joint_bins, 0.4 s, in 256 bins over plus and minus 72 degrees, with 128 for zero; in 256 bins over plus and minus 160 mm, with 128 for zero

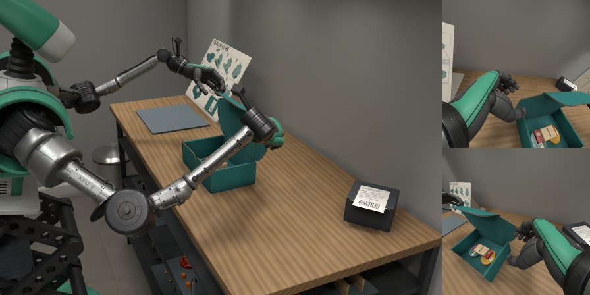R joints 59 45 -13 83 89 -76 14, 626 -252 976, -7 70 -71, 98 20 10, 47, tips 15 16 124, 21 78 125, 4 78 125, -13 79 122, -28 80 109. L joints 65 38 -27 86 77 -59 44, 683 144 994, 7 -83 -55, -100 -7 -2, 47, tips 15 -15 124, 21 -78 125, 4 -78 126, -13 -79 122, -27 -80 110. Torso joints 162. Base. Camera 92 -1202 1452, 38 82 -42, 91 -41 1

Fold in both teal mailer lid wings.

130 122 126 127 115 144 161 124 128 128 128 128 128 128 128 128 128 128 128 128 128 128 128 128 127 128 125 129 128 126 126 128 128 128 128 128 128 128 128 128 128 128 128 128 128 128 128 128 128 128
